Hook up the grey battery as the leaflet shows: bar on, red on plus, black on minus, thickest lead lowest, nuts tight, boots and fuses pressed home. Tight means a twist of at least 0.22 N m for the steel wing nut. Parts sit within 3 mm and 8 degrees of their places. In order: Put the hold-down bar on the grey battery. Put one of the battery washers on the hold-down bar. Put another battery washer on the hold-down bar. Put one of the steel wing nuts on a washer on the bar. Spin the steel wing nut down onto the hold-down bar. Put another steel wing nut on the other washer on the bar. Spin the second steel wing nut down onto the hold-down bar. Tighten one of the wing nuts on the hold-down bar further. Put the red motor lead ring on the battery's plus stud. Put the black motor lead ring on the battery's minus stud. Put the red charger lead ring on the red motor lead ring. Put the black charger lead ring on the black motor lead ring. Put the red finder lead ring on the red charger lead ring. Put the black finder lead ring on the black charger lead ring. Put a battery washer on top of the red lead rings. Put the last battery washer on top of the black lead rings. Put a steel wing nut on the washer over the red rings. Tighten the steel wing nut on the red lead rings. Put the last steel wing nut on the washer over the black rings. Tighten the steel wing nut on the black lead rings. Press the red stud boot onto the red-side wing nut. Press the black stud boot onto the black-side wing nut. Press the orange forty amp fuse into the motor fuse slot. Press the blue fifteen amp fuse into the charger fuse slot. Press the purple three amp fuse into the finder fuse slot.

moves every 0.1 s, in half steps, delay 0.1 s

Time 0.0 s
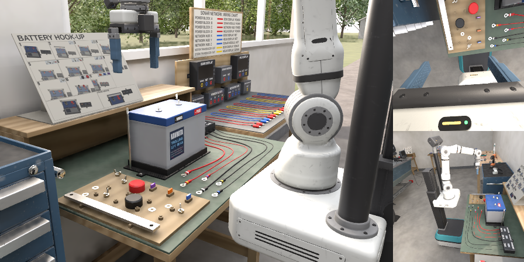C516 R459520450500600500559500581110e549444436

hold
B500500498
B500500494
B500500487
B500500477
R500500502 B500500468
B500500459
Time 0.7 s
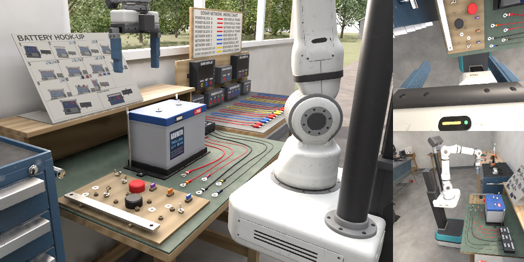C516 R459520453500600500561500579110e549444437

B500500452
B500500443
B500499434
R502500502 B500499428
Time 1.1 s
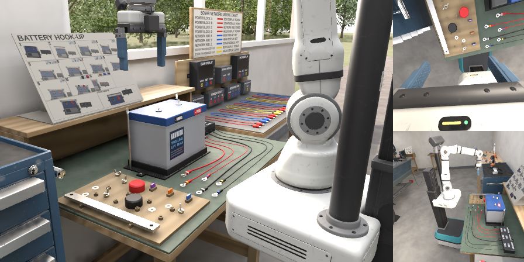C516 R462520462500600500568500574110e550444439

B499499421
B499498413
B500497406
R500502504 B499498398
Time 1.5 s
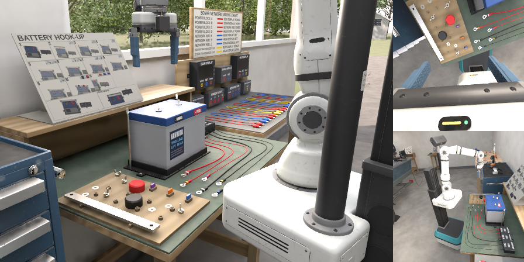C516 R469520478500600500578500563110e552444442

R500500500 B498498392
B499495389
R502500506500502500500 B500495386
B498497380
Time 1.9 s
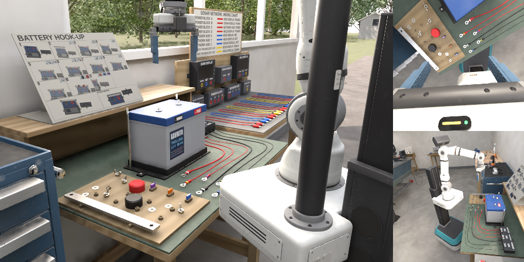C516 R482520499500600500589500545110e555444446

B500493379
B502491382
R506502508 B499495381
B499492382
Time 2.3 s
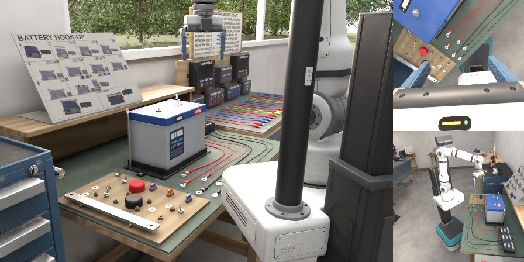C516 R506520523500600500599500515110e561444449

B501487392
B498491388
B499489384
B504483397
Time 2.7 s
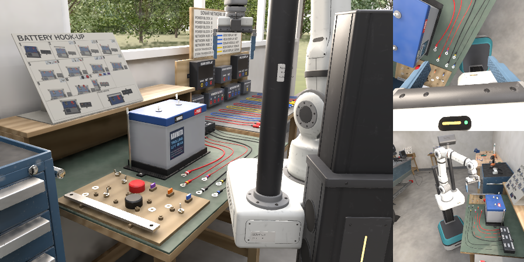C516 R532520535501600500599499488110e568444452

B499489409
R482498491 B497489407
B498483417
B495484414
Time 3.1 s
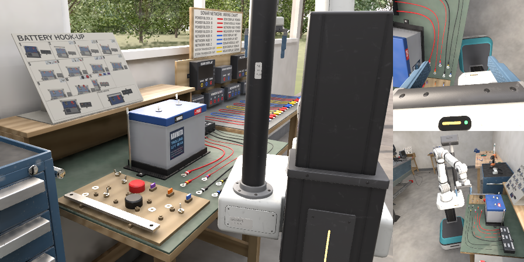C516 R560520543501600500594500465110e573444454

B494485407
B498479416
B498480424
B496483428
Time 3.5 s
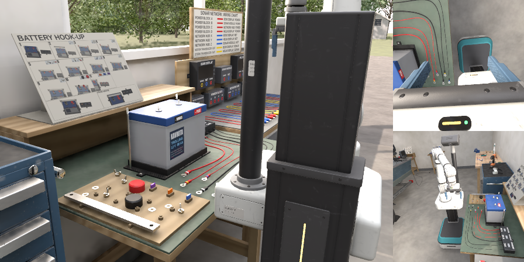C516 R586520544499600500585500447110e577444453

B497479436
B497478438
B497478436
B499476440
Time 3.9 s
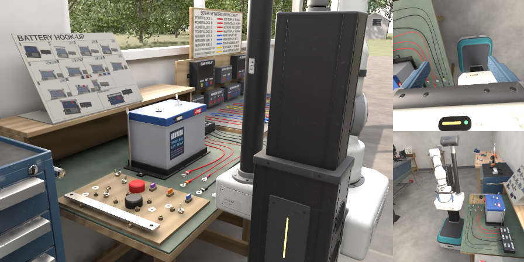C516 R598520541500600500577500436110e580444452

B500476450
R500500500500498500500 B500477457
B501476464
B502475473
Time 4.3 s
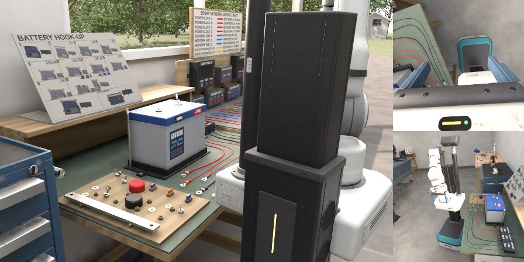C516 R607520538500600500571500430110e581444451

B504476481
B510475487
B519475494
R504502502 B528477507
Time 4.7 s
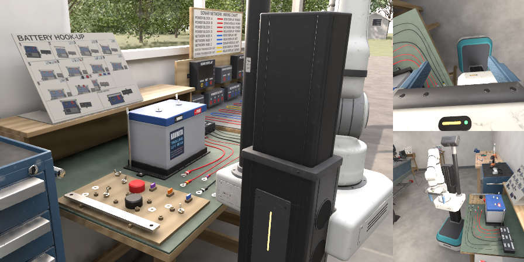C516 R615520536501600500567500426110e585444452

B536479516
B543479517
B549480518
R502502502 B552481519
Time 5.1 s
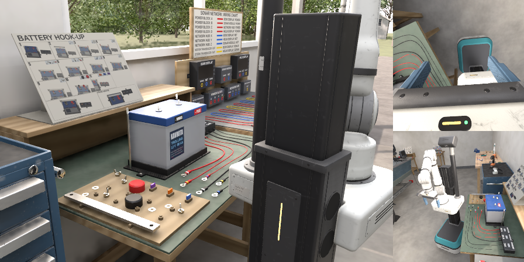C516 R627520545500600500566500425110e597444462

B555482519
B556482519
B554483519
B552484519
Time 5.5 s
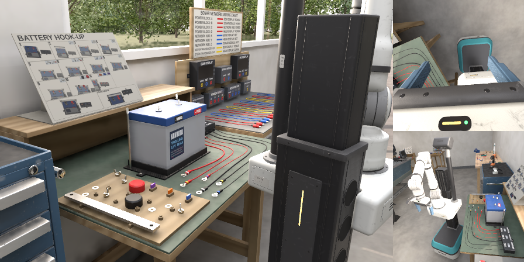C516 R641520558500600500566500425110e609444473

B548484519
B541485520
B533485520
R496498498 B525485520
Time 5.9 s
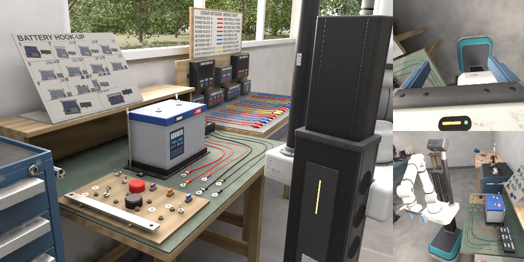C516 R656520571500600500566500425110e625444487

B517485520
B509485521
B505486524
B503486522
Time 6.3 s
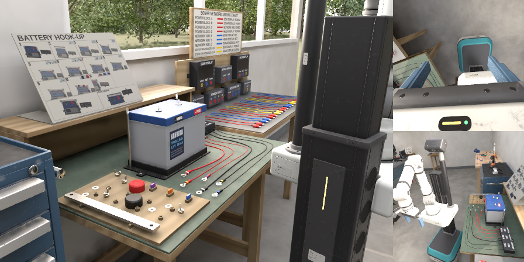C516 R658520575500600500567500426110e627444489

B503486527
B503486532
B504486539
B504487546
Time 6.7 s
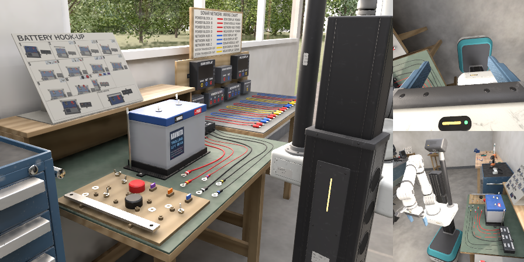C516 R653520577500600500571500429110e626444490

R500500502 B503487555
B503487564
R498500500 B503488572
B503488581
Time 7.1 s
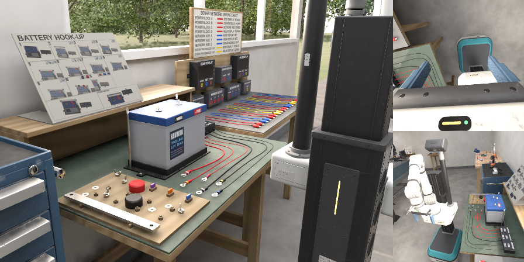C516 R642520580500600500577500436110e624444491

B503488588
B504489595
R498500502 B504489604
B503489612
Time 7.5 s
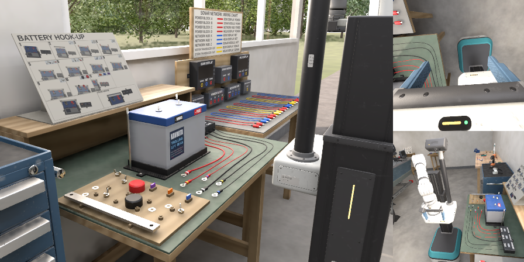C516 R625520582500600500586500449110e620444491

B503490619
R498500500500498500500 B502491623
B501491627
B501493630
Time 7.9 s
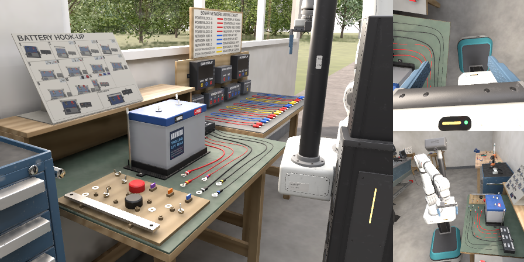C516 R598520582500600500596500472110e615444492

B501495632
B499493634
B498494631
B500499621
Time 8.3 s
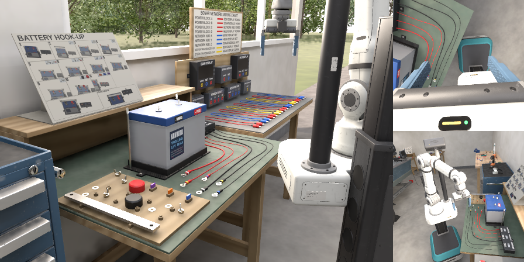C516 R569520572500600500600500499110e609444492

B499498622
B497496620
B502502612
B503502610
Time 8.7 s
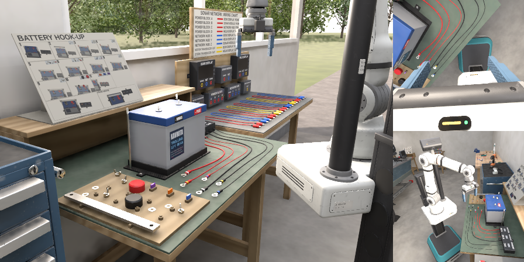C516 R543519554499600501596501527110e602444488

B500496603
B502499603
B503503602
B500498598
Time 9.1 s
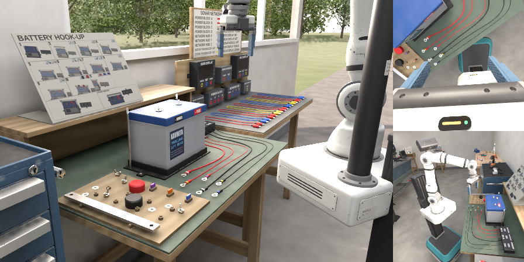C516 R521520535500600500587500549110e598444485

R516492498 B500499594
B503504587
B501502583
B500500578
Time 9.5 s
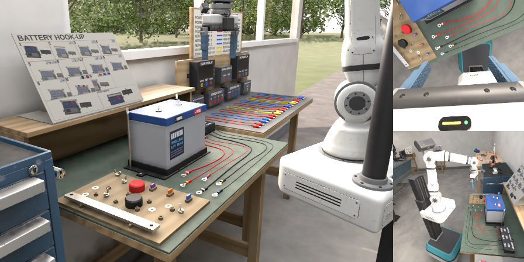C516 R508521515501600500575499566110e595444482

R514492500 B502503572
B501503568
B500501562
R512492500500502502500 B502504555
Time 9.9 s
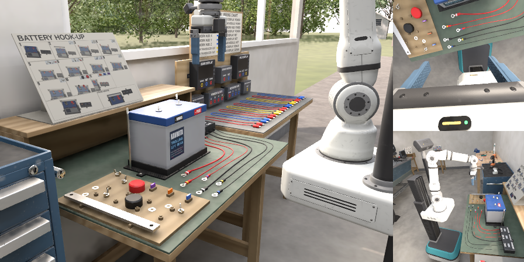C516 R504520498500600500564500577110e593444479

B502504548
R496504502 B500502540
B500503533
B500504525
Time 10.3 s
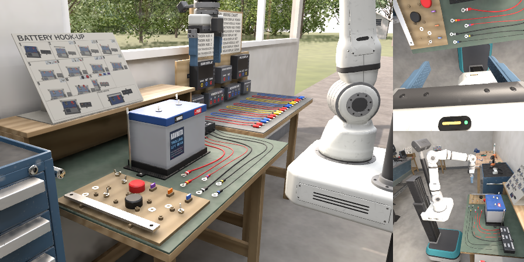C516 R502520488500600500557500582110e592444477

B499504518
hold
R502498502
hold
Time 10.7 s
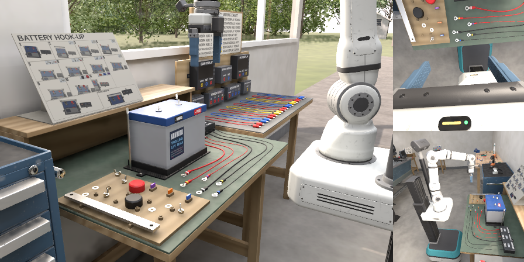C516 R501520485500600500554500584110e592444477

hold
hold
hold
hold
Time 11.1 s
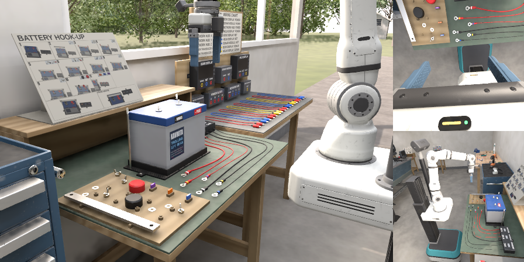C516 R501520485500600500554500584110e592444477

R498502498500500500460 B500500500
R490512488500500500460
R477526473500500500460
R455548451500500500460
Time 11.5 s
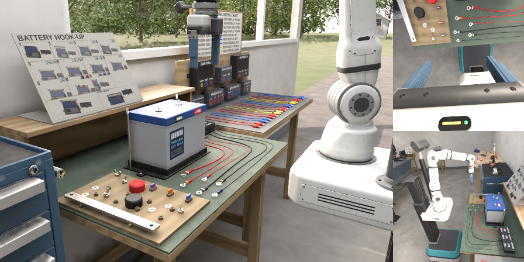C516 R499523482500600500554500584096e589444476

R438566432500500500460
R428576422500500500460
R428578420498500500464
R428578418
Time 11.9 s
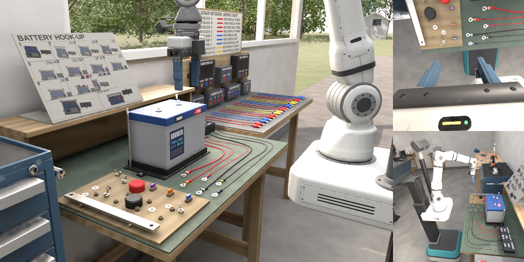C516 R484538466501600500554499584060e571448473

R428580418
R428582420
R430586424
R434594430
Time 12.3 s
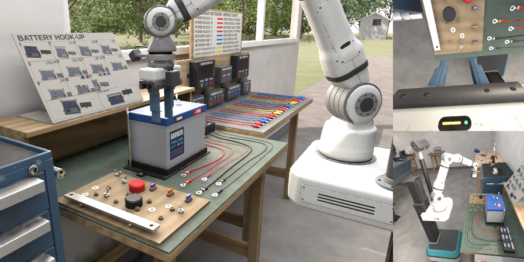C516 R469556449501600500554499584042e551458465

R440600436
R448604448
R457604461
R469592473
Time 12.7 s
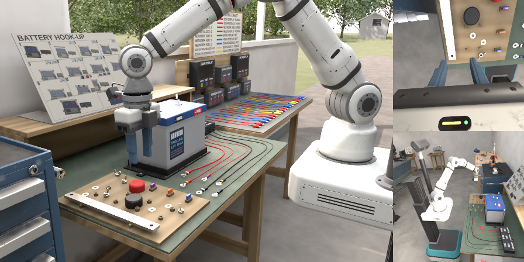C516 R458578438501600500554500584042e534472458

R480574483
R488550494
R492530498
R496514498500498502500
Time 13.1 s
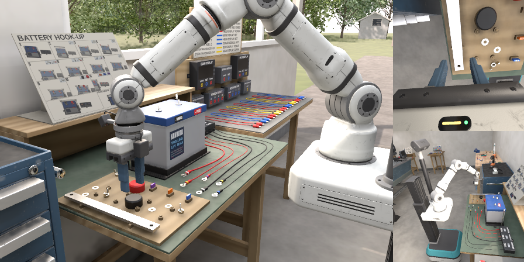C516 R454590435500600500554500584042e528479455

hold
hold
hold
R488508510
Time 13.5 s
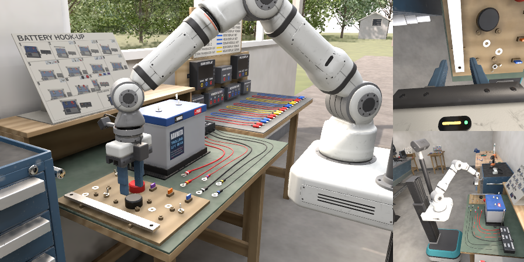C516 R454591435500600500553500585042e528479455

R473520519
R449538532
R431552542500502500500
R433558542
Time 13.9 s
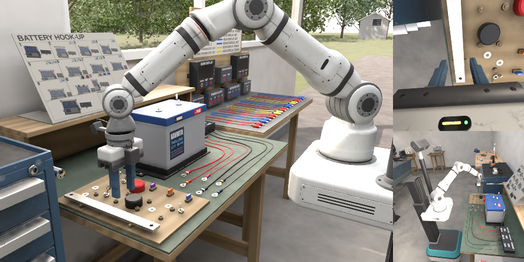C516 R444598442500600500554500584042e520489458

R443556536
R465550523
R484546510
R494532502
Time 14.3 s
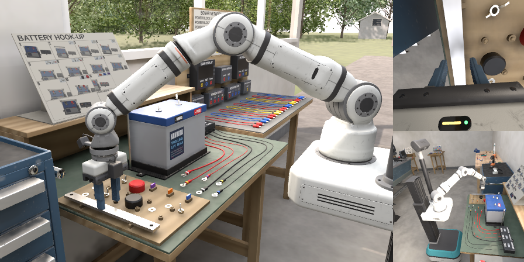C516 R436609447500600500554500584042e513501460

R498518502
hold
R500502500
R502500498500500500474
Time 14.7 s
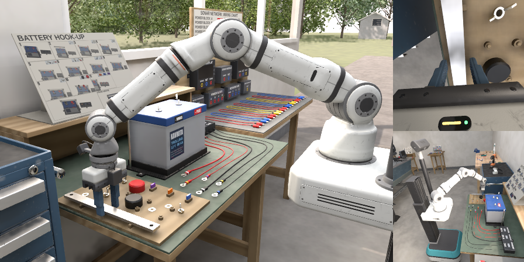C516 R435612447500600500554500584042e512503460

hold
R500498500
hold
hold
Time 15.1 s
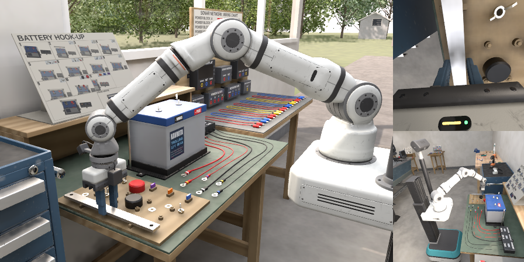C516 R435612447500600500554500584028e512503460

hold
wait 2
R500478500
R500452504
R503418520500504500500
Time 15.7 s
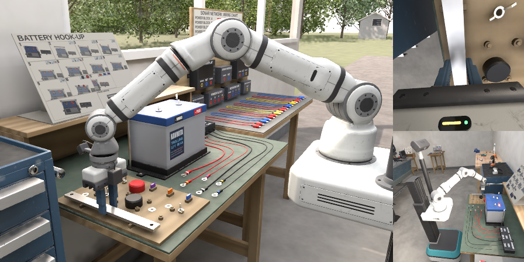C516 R435609447500600500554500584028e514500460

R509394540500506500500
R512384562500510500500
R516388579500512500500
R515394586500512500500
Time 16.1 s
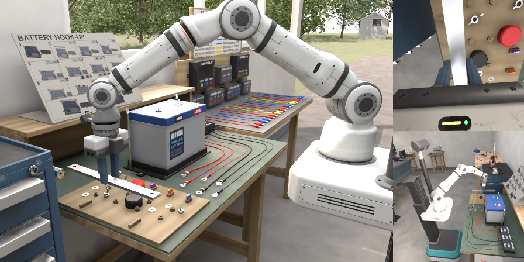C516 R437587457499600500559501581028e521485468

R517394589500512498500
R517394589500512498500
R517396589500512500500
R517404593502512500500
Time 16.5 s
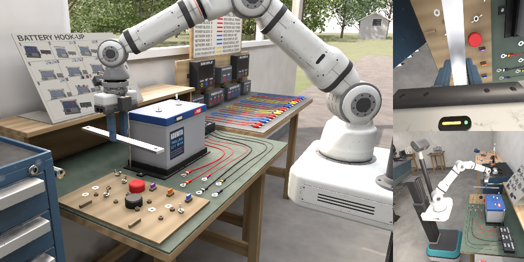C516 R441565476500600499566501575028e530474477

R517414595502514500500
R515434590500524500500
R515454586500540500500
R517476597500566500500
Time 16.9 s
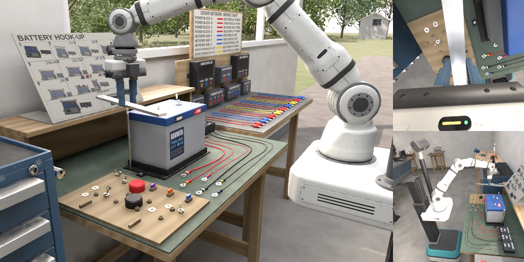C516 R445548496499600499577501564028e535470485

R521492611500586500500
R524502623500586500500
R526506631500578498500
R526508633502570500500
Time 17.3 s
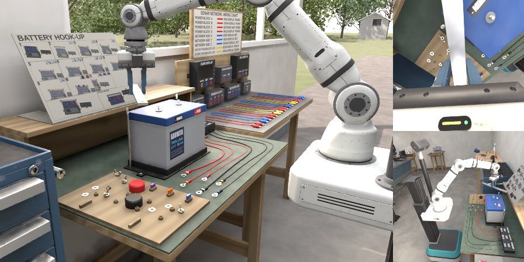C516 R450547521499600499600501509028e537471497

R524508633502562500500
R524510623500560500500
R521514609500558500500
R516528579502544500500
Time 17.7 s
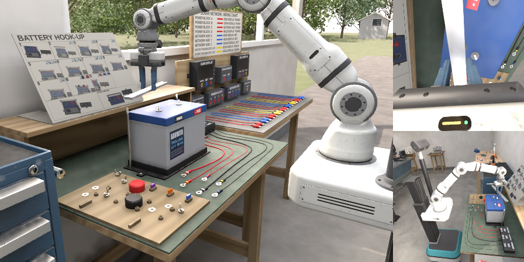C516 R455549548500600499592500462028e537476509

R511540548502526500500
R505538522500512500500
R502528506
R500514498
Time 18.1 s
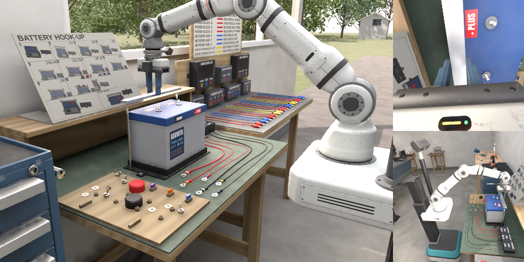C516 R457557558500600499584500446028e536479513

hold
hold
hold
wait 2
R500496500
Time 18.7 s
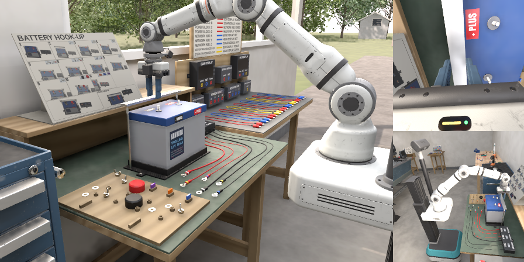C516 R457558558500600499584500446028e536479513

hold
hold
hold
R502500498
hold
